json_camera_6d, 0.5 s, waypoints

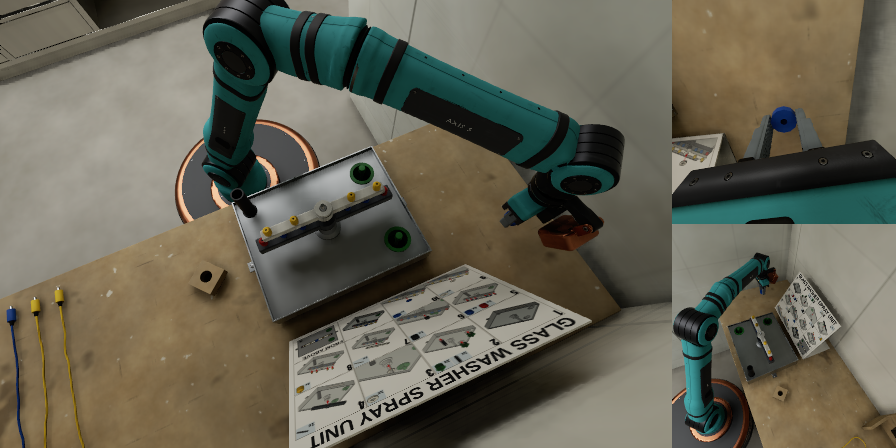R 383 -15 682, 5 35 93, 87 -47 13, 32. Camera 712, -6 -36 -93
{"arm": {"position": [0.383, -0.015, 0.682], "rotation": [-0.484, -0.809, 0.334, 0.873, -0.471, 0.127], "gripper": 0.032}}

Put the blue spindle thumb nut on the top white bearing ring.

{"arm": {"position": [0.192, -0.036, 0.614], "rotation": [-0.873, -0.436, 0.218, 0.484, -0.826, 0.287], "gripper": 0.022}}
